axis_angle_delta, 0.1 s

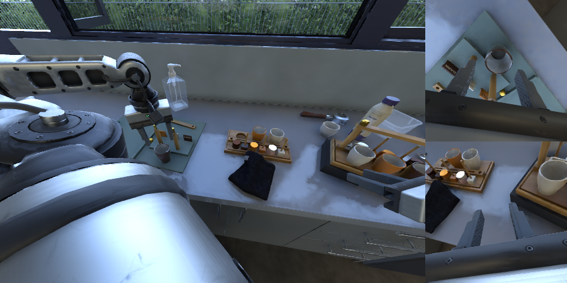R 502 -53 124, 40 71 -58, 87 -49 0, 41. L 191 422 120, 1 0 -100, -93 36 -1, 63. Base. Head 48 45. Camera 94 60 439, 48 52 -71, 74 -67 0

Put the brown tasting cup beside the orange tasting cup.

right position: 0.1 0.0 0.0
left position: -0.4 0.6 -1.4; rotation: 0.39 0.31 -0.87 0.6
base: 0.0 0.0 0.0
